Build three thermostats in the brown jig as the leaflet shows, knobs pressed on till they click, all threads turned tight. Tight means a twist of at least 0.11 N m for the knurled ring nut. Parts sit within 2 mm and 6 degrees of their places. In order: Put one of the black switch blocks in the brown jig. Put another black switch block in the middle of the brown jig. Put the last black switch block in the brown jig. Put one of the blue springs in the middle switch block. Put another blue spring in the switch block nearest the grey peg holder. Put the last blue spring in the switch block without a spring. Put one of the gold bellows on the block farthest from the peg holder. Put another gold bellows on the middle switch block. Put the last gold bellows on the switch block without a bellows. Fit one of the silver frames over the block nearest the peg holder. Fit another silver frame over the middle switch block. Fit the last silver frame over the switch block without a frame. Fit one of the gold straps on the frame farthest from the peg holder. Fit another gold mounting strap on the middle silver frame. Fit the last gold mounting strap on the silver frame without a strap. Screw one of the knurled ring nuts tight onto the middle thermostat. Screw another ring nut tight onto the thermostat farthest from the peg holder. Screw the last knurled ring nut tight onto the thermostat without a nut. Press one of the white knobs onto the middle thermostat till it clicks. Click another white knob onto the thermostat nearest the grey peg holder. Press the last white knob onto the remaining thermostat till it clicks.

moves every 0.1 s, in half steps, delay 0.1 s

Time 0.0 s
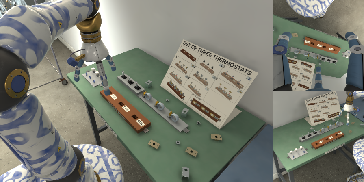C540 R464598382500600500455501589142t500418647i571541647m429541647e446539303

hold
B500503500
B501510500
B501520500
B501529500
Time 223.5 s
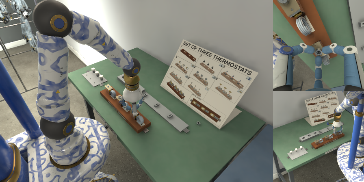C540 R492662404500600500599500483023t500481632i516509632m483510633e445542372

R500498500500396500500
R500500500500396500500
R500500500500394500500
R500500500498396499500
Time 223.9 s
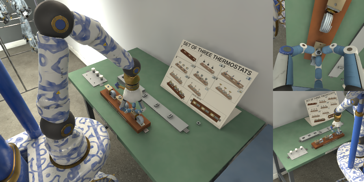C540 R492662404500600500581500558023t500481632i516509632m483510633e446542370

R500500500498396499500
R500500500500396500500
R500500500500396500500
R500500500500394500500
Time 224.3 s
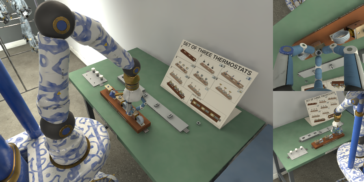C540 R492662404500600500517500599023t500481632i516509632m483510633e447542369

R500500500500396500500
R500500500500396500500
R500498500498396499500e499500502
R500498500498396499500
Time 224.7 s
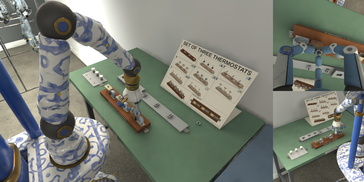C540 R492662404500600500442500581023t500481632i516509632m483510633e448542369

R500500500500396500500
R500502500500396500500
R500502500500396500500
R498502499500400500500
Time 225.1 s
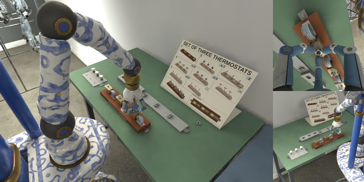C540 R492662404500600500401500517023t500481632i516509632m483510633e449542368

R500502500501412498500
R500502500501432498500
R500500500500462500500
hold
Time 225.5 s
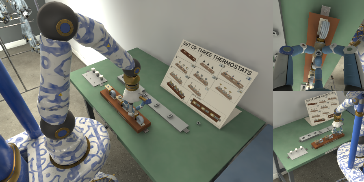C540 R492663404501600500409500459023t500481632i516509632m483510633e449542367

hold
R500500500500502500500t500503500i498499500m502499500
R500500500500504500500t500505500i496498500m504498500
R500500500500506500500t500505500m504498500
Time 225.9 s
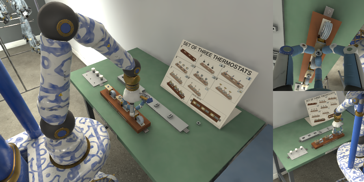C540 R492663404500600500409500458020t500482632i516509632m484509633e450542367

R498500499500510500500t500504500i496498500m504497500
R498500499500530500500t500499500i499500500m501500500
R500500500500554500500t500501499i497498498m503498498
R500500500500580500500t500503497i494497496m505497496
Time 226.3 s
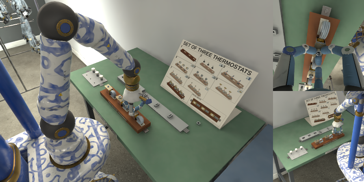C540 R492663404500600500403500474015t500484633i514508633m487508633e449542367

R500500500500596500500t500505497i493496495m507495495
R500500500500602500500t500505497
R500500500500604500500m506496496
R500500500500604500500i494497496
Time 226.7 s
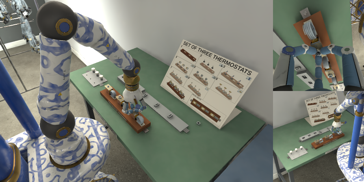C540 R492663404501600500410501544013t500485632i513507632m488507632e448542368

R500498500502604501500
R500498500502604501500
R500500500499606502500
R500500500499606502500
